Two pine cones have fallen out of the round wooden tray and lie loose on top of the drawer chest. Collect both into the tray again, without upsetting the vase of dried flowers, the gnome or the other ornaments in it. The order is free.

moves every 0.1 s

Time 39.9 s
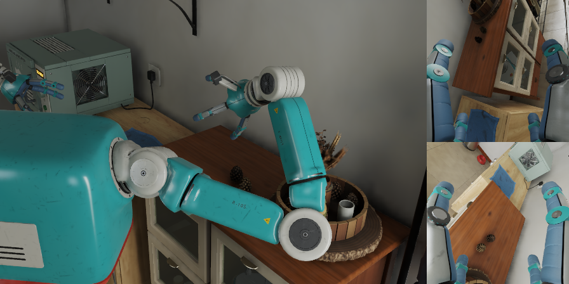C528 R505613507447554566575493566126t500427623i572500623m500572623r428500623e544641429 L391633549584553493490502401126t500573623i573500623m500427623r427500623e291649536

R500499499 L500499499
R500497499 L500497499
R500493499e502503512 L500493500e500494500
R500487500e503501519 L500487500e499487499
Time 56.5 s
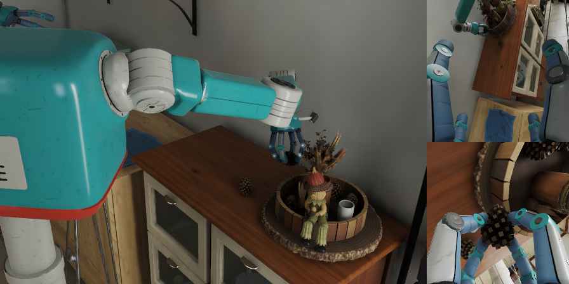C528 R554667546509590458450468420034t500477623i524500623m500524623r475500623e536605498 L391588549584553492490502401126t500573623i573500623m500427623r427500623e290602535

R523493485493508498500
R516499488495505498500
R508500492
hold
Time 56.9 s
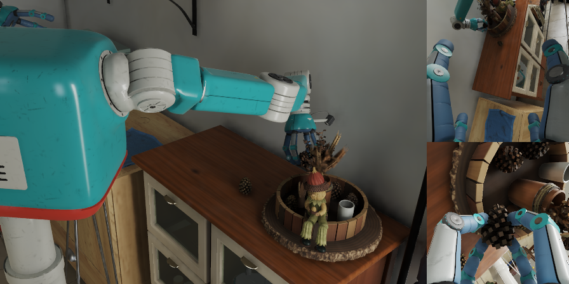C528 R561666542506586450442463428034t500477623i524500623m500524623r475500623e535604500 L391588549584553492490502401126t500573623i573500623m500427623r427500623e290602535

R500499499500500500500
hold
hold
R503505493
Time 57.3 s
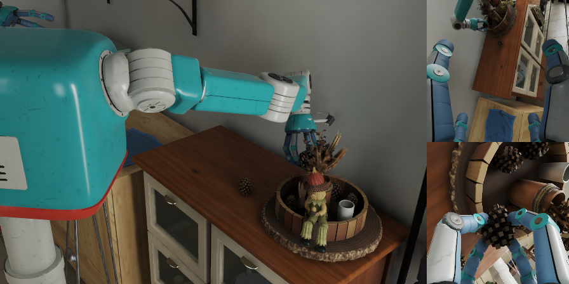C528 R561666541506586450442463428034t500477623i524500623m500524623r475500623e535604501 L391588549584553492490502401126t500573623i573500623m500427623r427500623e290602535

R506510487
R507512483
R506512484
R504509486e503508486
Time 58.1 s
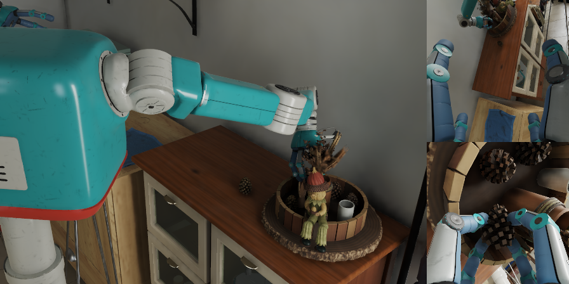C528 R565674532506586450442463428034t500477623i524500623m500524623r475500623e538607493 L391588549584553492490502401126t500573623i573500623m500427623r427500623e290602535

Rt500499500i501500500m500501500r499500500
Rt500498500i502500500m500502500r498500500
Rt500497500i503500500m500503500r497500500
Rt500496500i504500500m500504500r496500500
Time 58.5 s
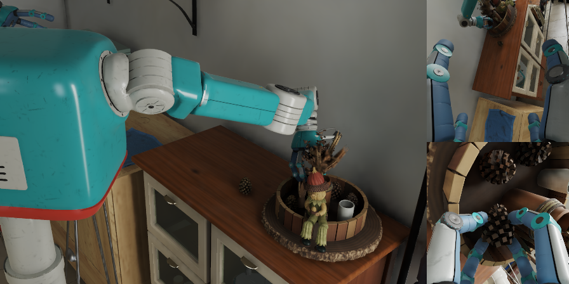C528 R565674532506586450442463428038t500475623i526500623m500526623r473500623e538607493 L391588549584553492490502401126t500573623i573500623m500427623r427500623e290602535

Ri503500500r497500500
hold
Rt500498500i501500500
Ri501500500
hold
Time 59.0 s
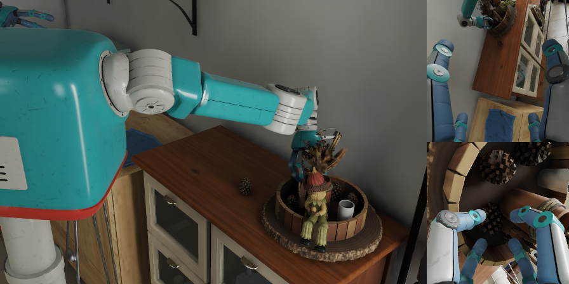C528 R565674532506586450442463428045t500470623i529500623m500529623r470500623e538607493 L391588549584553492490502401126t500573623i573500623m500427623r427500623e290602535

hold
R498495504t500503500i496500500m500495500r505500500
R495491509501499501500t500498500i502500500m500502500r498500500
R491487515502496501500
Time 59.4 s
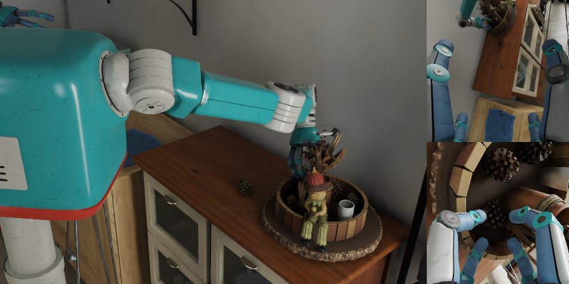C528 R564672535506587451443463427044t500471623i529500623m500528624r472500623e537607494 L391588549584553492490502401126t500573623i573500623m500427623r427500623e290602535

R488484518503493502500
R484485517504489503500
R480487516506484504500
R476491512507480505500
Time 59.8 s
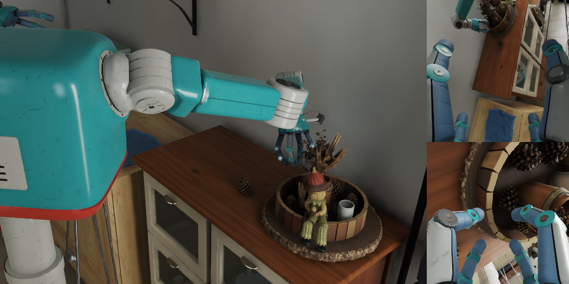C528 R556666543512591460461467414049t500468623i531500623m500531624r469500623e538604494 L391588549584553492490502401126t500573623i573500623m500427623r427500623e290602535

R473494507507477506500
R471498504507476505500
R471499504508476504500
R471501503507475503500
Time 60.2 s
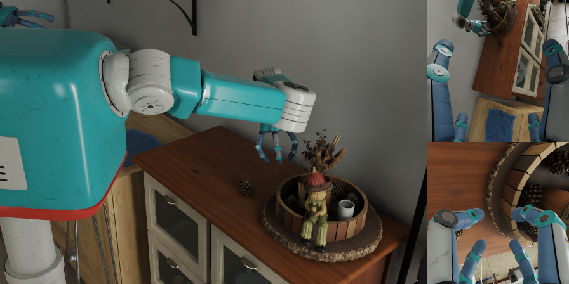C528 R544666546518595476497476403049t500468623i531500623m500531624r469500623e542603487 L391588549584553492490502401126t500573623i573500623m500427623r427500623e290602535

R471503501506475502500e503504487
R472505500506475501500
R472506499506475501500
R473508498505475499500
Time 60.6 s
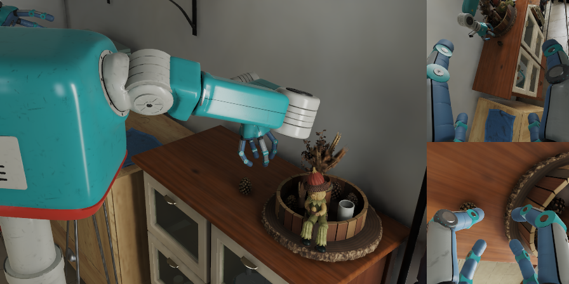C528 R531669546524597492534484407049t500468623i531500623m500531624r468500623e543605482 L391588549584553492490502401126t500573623i573500623m500427623r427500623e290602535

R474511498505475498500
R477513499505476498500
R481513499504479497500
R486511499503484497500
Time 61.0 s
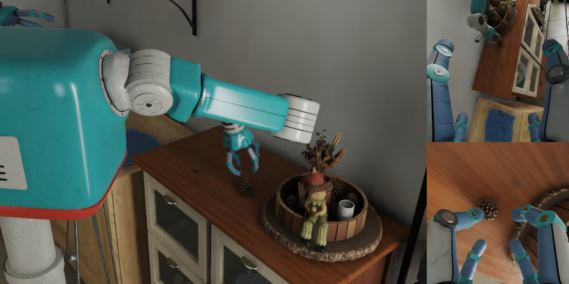C528 R522674546528596508563488423049t500468623i531500623m500531624r468500623e543607480 L391588549584553492490502401126t500573623i573500623m500427623r427500623e290602535

R491508499502489498500
R496504499501494499500
hold
hold
hold
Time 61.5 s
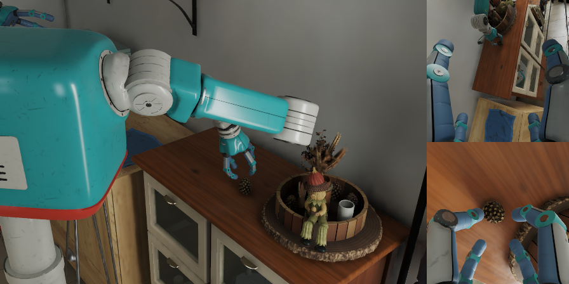C528 R521676546529595511568488428049t500468623i531500623m500531624r468500623e542608480 L391588549584553492490502401126t500573623i573500623m500427623r427500623e290602535

R501506500
R503514501
R503519501
R504520500
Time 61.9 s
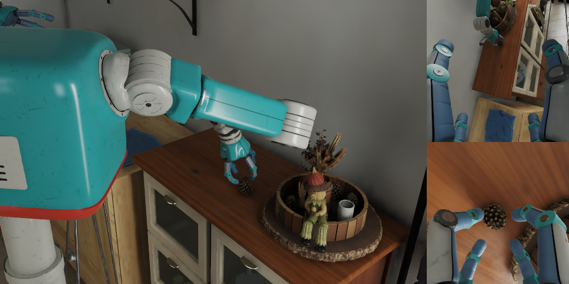C528 R522682547529595511568488428049t500468623i531500623m500531624r468500623e541611480 L391588549584553492490502401126t500573623i573500623m500427623r427500623e290602535

R503518500500501500500
R502515500
R502511500500500500500
R501507500
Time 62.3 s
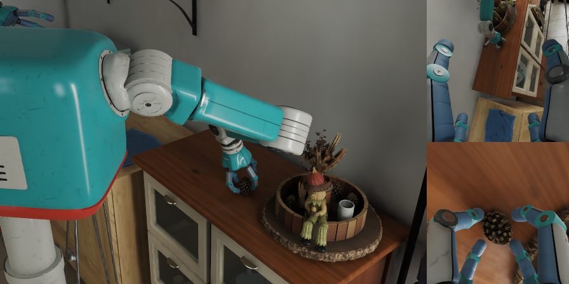C528 R523689547529595510568487427049t500468623i531500623m500531624r468500623e539614480 L391588549584553492490502401126t500573623i573500623m500427623r427500623e290602535

R500503499
R500500499
hold
hold
R501501500t500501500i498500499m500497499r503500499
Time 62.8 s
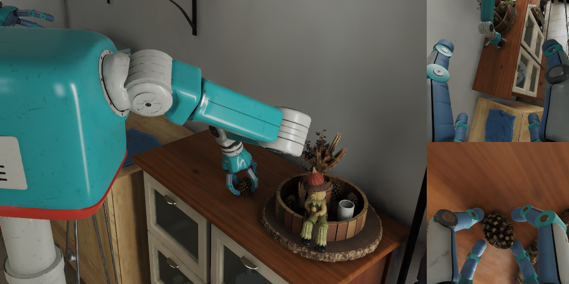C528 R523690547529595510568488428049t500468623i531500623m500531624r468500623e539615480 L391588549584553492490502401126t500573623i573500623m500427623r427500623e290602535

R501503501500499500500t500504499i493500498m500491498r508500498
Rt500504500i495500500m500494500r505500500
R500500500t500504500r504500500
Rt500503501i498500501m500497501r503500501
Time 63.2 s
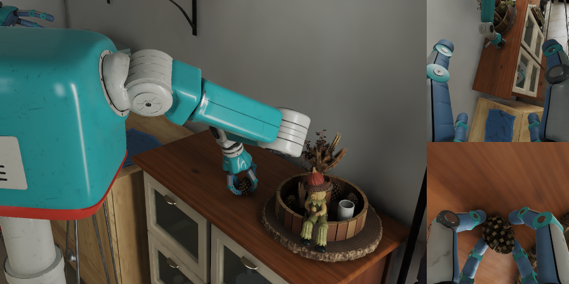C528 R523692548529595511568487428040t500472623i527500623m500525623r474500623e539615481 L391588549584553492490502401126t500573623i573500623m500427623r427500623e290602535

Rt500504500i496500500m500495500r504500500
Rt500504500i496500500m500495500r504500500
Rt500505500i496500500m500494500r505500500
Rt500504500i496500500m500495500r505500500
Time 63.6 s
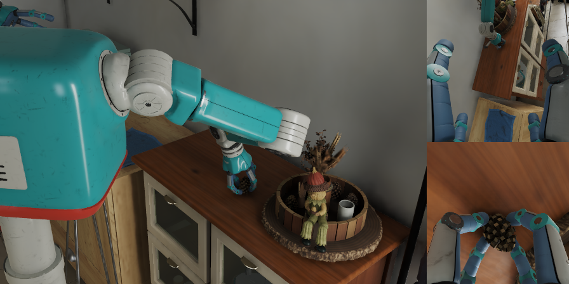C528 R523692548529595511568487428031t500476623i523500623m500521624r478500623e539615481 L391588549584553492490502401126t500573623i573500623m500427623r427500623e290602535

Rt500499500i498500500m500499499r500500501
Rt500503499i495500498m500494497r505500498
Rt500506497i491500496m500489495r510500495
hold
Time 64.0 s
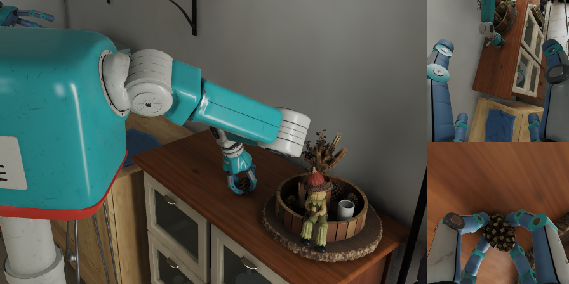C528 R523692548529595511568488428029t500477623i522500623m500520623r479500623e539615481 L391588549584553492490502401126t500573623i573500623m500427623r427500623e290602535

Rm500491496r509500496
R500496499500501500500
R501491500500503499500
R503484500499507499500
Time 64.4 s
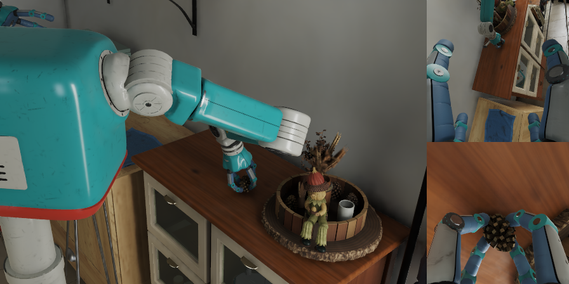C528 R524689548530595509566487426029t500477623i522500623m500520623r479500623e539615481 L391588549584553492490502401126t500573623i573500623m500427623r427500623e290602535

R504479500498512499500
R508473501498518498500
R513469502497522497500
R518469502497524495500
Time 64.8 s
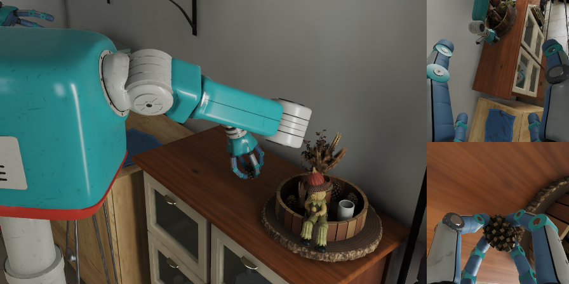C528 R528678548534594497542482411029t500477623i522500623m500520623r479500623e539611484 L391588549584553492490502401126t500573623i573500623m500427623r427500623e290602535

R522472502498525494500
R526475501498525493500
R529478501498525493500
R531483499498524492500
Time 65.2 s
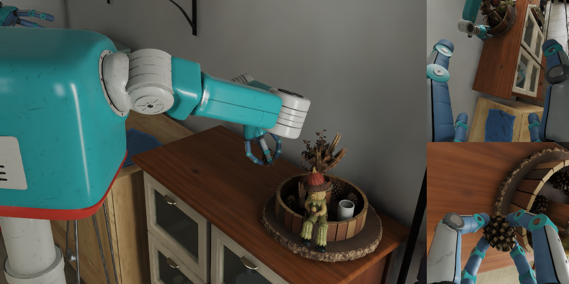C528 R540668548538590480504477403029t500477623i522500623m500520623r479500623e539608489 L391588549584553492490502401126t500573623i573500623m500427623r427500623e290602535

R533487498498524490500
R534491496499523489500e498492512
R535494494499523489500
R534497492500521488500
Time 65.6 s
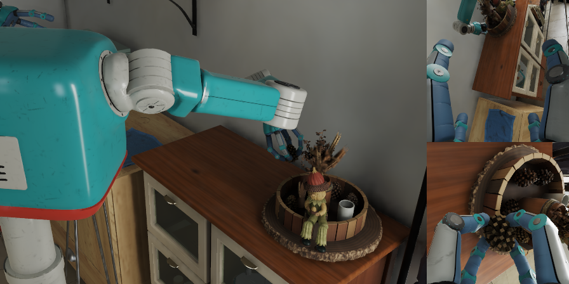C528 R555665546542583463466477409029t500477623i522500623m500520623r479500623e538605494 L391588549584553492490502401126t500573623i573500623m500427623r427500623e290602535

R528501490500518489500
R521501491499514491500
R514501493499510494500
R507501496500505496500
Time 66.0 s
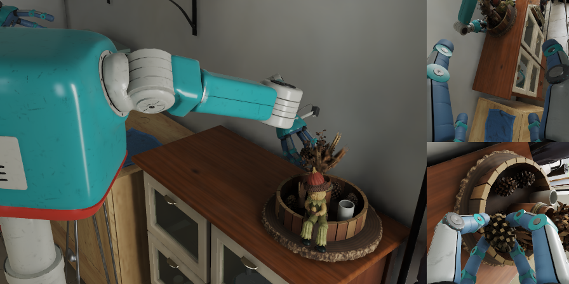C528 R564666543543578454446481418029t500477623i522500623m500520623r479500623e536606497 L391588549584553492490502401126t500573623i573500623m500427623r427500623e290602535

hold
R500499499
hold
R501499498
R504501494503501501500
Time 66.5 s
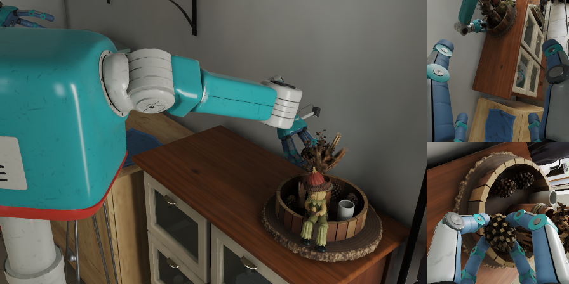C528 R564666543544578454446482418029t500477623i522500623m500520623r479500623e536606496 L391588549584553492490502401126t500573623i573500623m500427623r427500623e290602535

R507505490505503503500
R510507486505503503500
R511508485505502502500
R510508487
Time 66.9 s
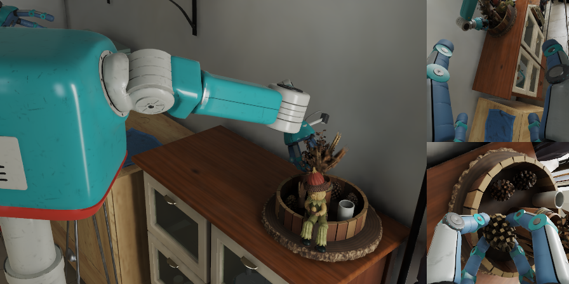C528 R568670538539582459444486419029t500477623i522500623m500520623r479500623e540606490 L391588549584553492490502401126t500573623i573500623m500427623r427500623e290602535

R508507489
R506506492i492499497m500492497r509499496
R504505494
R502503496
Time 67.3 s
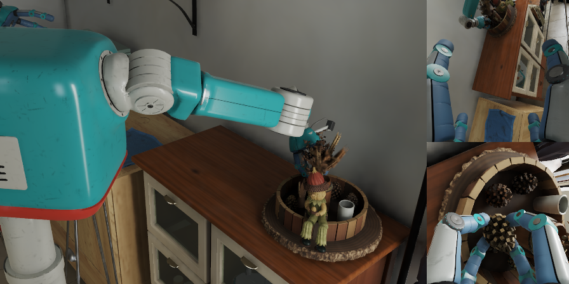C528 R571673535539583459444486419029t500477623i522500623m500520623r479500623e540606487 L391588549584553492490502401126t500573623i573500623m500427623r427500623e290602535

R501501497t500504498i494499497m500494498r507499497
R501500499t500501499i498500499m500498499r502500499
Rt500499500i501500500m500501500r499500500
Rt500498500i502500500m500502500r498500500
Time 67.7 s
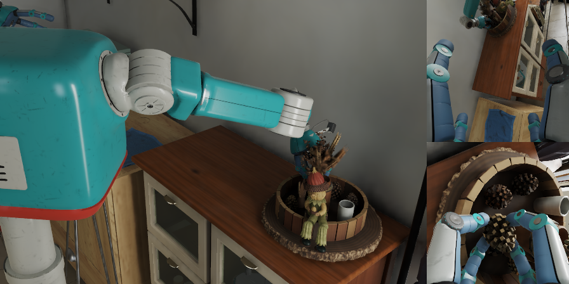C528 R571674534539583459444486419031t500476622i523500623m500521623r478500623e540607487 L391588549584553492490502401126t500573623i573500623m500427623r427500623e290602535

Ri502500500
hold
Rm500502500r498500500
Rm500504500
